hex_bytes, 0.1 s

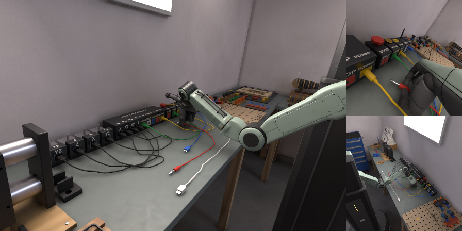R 90 421 1065, -11 99 6, 39 -1 92, 0, tips 22 43 128, 25 70 130, 8 53 78, -13 50 69. Base. Camera 425, 3 33 94, 100 -9 0

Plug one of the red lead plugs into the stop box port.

81682E78F7D37F686BFFF800800800800800800800800800800800800800800800
